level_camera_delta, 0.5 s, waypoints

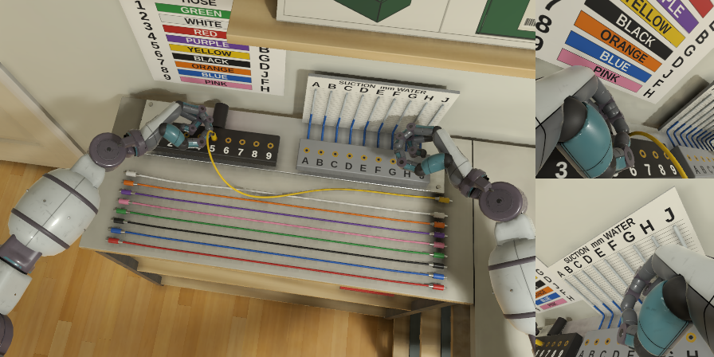R 282 962 425, -91 39 14, 16 0 99, 0, tips 23 50 132, 29 66 135, 9 55 85. L -146 1017 499, 92 38 -14, -14 0 -99, 0, tips 24 -48 134, 28 -63 136, 9 -56 78. Base. Camera 1094, -1 94 35, 100 1 0

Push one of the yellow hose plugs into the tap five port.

R500501501500500500500t501501500i500499500m500500500 L502515500500500500501t504477486i505521484m500500500 B500500500
